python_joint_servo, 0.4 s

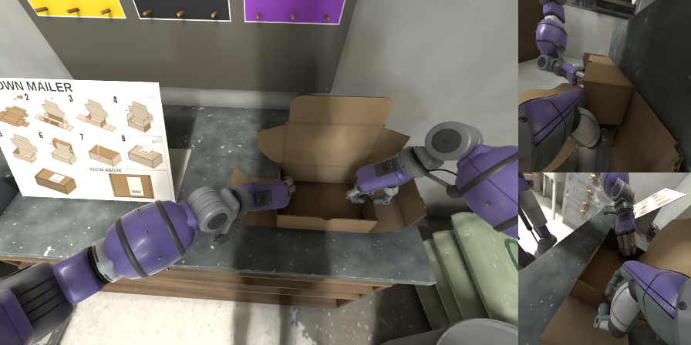R joints 42 53 -28 96 82 -76 -62, 415 -275 47, -4 -13 -99, 16 98 -14, 7, tips 18 31 105, 19 62 106, 6 45 64, -10 42 58. L joints 48 29 -63 97 41 -18 -57, 469 -62 27, 70 -26 -67, 15 97 -22, 0, tips 14 -45 121, 20 -55 124, 4 -57 124, -12 -59 122. Torso joints 461. Base. Head -2 54. Camera 145 -2 558, 58 -2 -81, -3 -100 0
right.servo_j([0.728, 0.934, -0.485, 1.676, 1.427, -1.334, -1.088])
right.gripper.move(0.007)
right.move_thumb(0.018, 0.031, 0.105)
right.move_index(0.019, 0.062, 0.106)
right.move_middle(0.006, 0.045, 0.064)
right.move_ring(-0.010, 0.042, 0.058)
left.servo_j([0.838, 0.501, -1.105, 1.696, 0.709, -0.321, -0.987])
left.gripper.move(0.000)
left.move_thumb(0.014, -0.045, 0.121)
left.move_index(0.020, -0.055, 0.124)
left.move_middle(0.004, -0.057, 0.124)
left.move_ring(-0.012, -0.059, 0.122)
torso.move(0.461)
base.move(0.000, 0.000, 0.000)
head.move(-0.029, 0.947)

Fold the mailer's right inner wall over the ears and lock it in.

right.servo_j([0.635, 1.101, -0.271, 1.802, 1.633, -1.275, -1.144])
right.gripper.move(0.013)
right.move_thumb(0.018, 0.027, 0.106)
right.move_index(0.018, 0.067, 0.107)
right.move_middle(0.006, 0.043, 0.074)
right.move_ring(-0.010, 0.040, 0.064)
left.servo_j([0.833, 0.499, -1.111, 1.681, 0.710, -0.318, -0.989])
left.move_thumb(0.023, -0.072, 0.106)
left.move_index(0.020, -0.035, 0.114)
left.move_middle(0.005, -0.047, 0.119)
left.move_ring(-0.012, -0.053, 0.120)
